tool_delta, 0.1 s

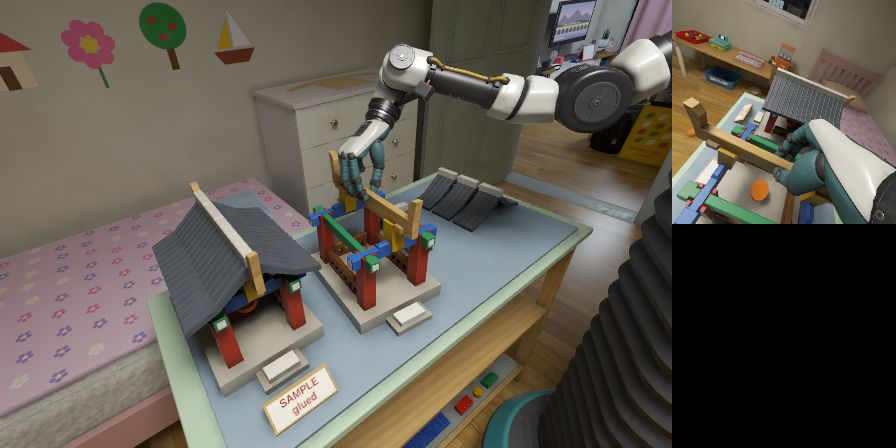R 39 308 574, 8 96 -28, -89 -6 -46, 7, tips 14 34 124, 23 56 126, 5 57 125, -10 43 56, -22 42 51. Base. Camera 545, -4 55 84, 100 7 0

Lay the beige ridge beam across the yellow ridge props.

R499499508500500500493t502522492i498487495m500489495r500501500l501500500 B500500500
